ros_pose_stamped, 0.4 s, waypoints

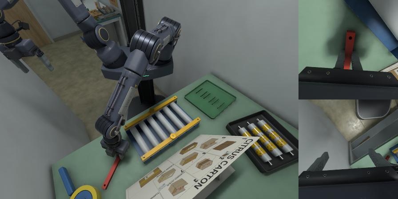R 341 -392 1129, 0 0 -100, 0 100 0, 110. L 622 -68 817, 17 -6 -98, 34 94 0, 17. Base. Camera 810 135 1454, -63 -8 -78, -1 100 -9
right_pose: {position: {x: 0.3415, y: -0.3922, z: 1.1290}, orientation: {x: 0.000, y: -1.000, z: -0.001, w: 0.001}}
right_gripper: {position: 0.1100}
left_pose: {position: {x: 0.6225, y: -0.0678, z: 0.8165}, orientation: {x: 0.173, y: 0.981, z: -0.014, w: 0.087}}
left_gripper: {position: 0.0169}
base: {forward: 0.0000, left: 0.0000, turn_left: 0.000}

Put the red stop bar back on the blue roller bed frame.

right_pose: {position: {x: 0.3415, y: -0.3923, z: 1.1290}, orientation: {x: 0.000, y: -1.000, z: -0.001, w: 0.000}}
left_pose: {position: {x: 0.6194, y: -0.0662, z: 0.9106}, orientation: {x: 0.156, y: 0.984, z: -0.012, w: 0.087}}
left_gripper: {position: 0.0002}
